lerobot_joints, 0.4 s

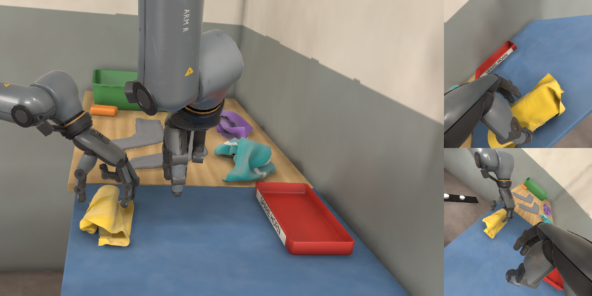R joints 131 52 -144 131 66 5 39, 446 -16 192, 0 1 -100, 25 97 1, 40, tips 17 18 124, 26 75 124, 6 75 124, -13 40 67. L joints -24 56 -18 139 23 -55 27, 393 244 53, -2 0 -100, -95 32 2, 66, tips 17 -5 124, 27 -88 124, 6 -88 125, -13 -40 66. Torso joints 683. Camera 183 -753 494, 39 87 -30, 92 -38 10
{"right_j1.pos": 130.6, "right_j2.pos": 52.4, "right_j3.pos": -143.7, "right_j4.pos": 130.7, "right_j5.pos": 65.6, "right_j6.pos": 5.4, "right_j7.pos": 38.6, "right_grip.pos": 42, "right_thumb_x.pos": 17.0, "right_thumb_y.pos": 18.1, "right_thumb_z.pos": 123.7, "right_index_x.pos": 26.1, "right_index_y.pos": 75.1, "right_index_z.pos": 124.4, "right_middle_x.pos": 5.6, "right_middle_y.pos": 74.8, "right_middle_z.pos": 124.4, "right_ring_x.pos": -13.1, "right_ring_y.pos": 40.0, "right_ring_z.pos": 66.6, "left_j1.pos": -24.1, "left_j2.pos": 55.9, "left_j3.pos": -17.7, "left_j4.pos": 138.6, "left_j5.pos": 23.5, "left_j6.pos": -55.1, "left_j7.pos": 26.9, "left_grip.pos": 69, "left_thumb_x.pos": 16.8, "left_thumb_y.pos": -5.1, "left_thumb_z.pos": 123.7, "left_index_x.pos": 27.3, "left_index_y.pos": -88.1, "left_index_z.pos": 124.4, "left_middle_x.pos": 5.6, "left_middle_y.pos": -88.0, "left_middle_z.pos": 124.7, "left_ring_x.pos": -13.1, "left_ring_y.pos": -40.2, "left_ring_z.pos": 66.4, "t1.pos": 683.3}

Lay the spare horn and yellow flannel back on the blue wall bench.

{"right_j1.pos": 130.6, "right_j2.pos": 52.4, "right_j3.pos": -143.7, "right_j4.pos": 130.7, "right_j5.pos": 65.6, "right_j6.pos": 5.4, "right_j7.pos": 38.6, "right_grip.pos": 42, "right_thumb_x.pos": 16.6, "right_thumb_y.pos": 18.3, "right_thumb_z.pos": 123.9, "right_index_x.pos": 25.8, "right_index_y.pos": 75.2, "right_index_z.pos": 124.4, "right_middle_x.pos": 5.6, "right_middle_y.pos": 74.9, "right_middle_z.pos": 124.4, "right_ring_x.pos": -13.5, "right_ring_y.pos": 40.5, "right_ring_z.pos": 66.2, "left_j1.pos": -24.2, "left_j2.pos": 55.4, "left_j3.pos": -18.3, "left_j4.pos": 137.9, "left_j5.pos": 22.5, "left_j6.pos": -54.4, "left_j7.pos": 26.8, "left_grip.pos": 69, "left_thumb_x.pos": 16.9, "left_thumb_y.pos": -5.9, "left_thumb_z.pos": 123.5, "left_index_x.pos": 27.7, "left_index_y.pos": -88.1, "left_index_z.pos": 124.3, "left_middle_x.pos": 5.6, "left_middle_y.pos": -88.2, "left_middle_z.pos": 124.7, "left_ring_x.pos": -13.3, "left_ring_y.pos": -40.2, "left_ring_z.pos": 65.8, "t1.pos": 683.3}
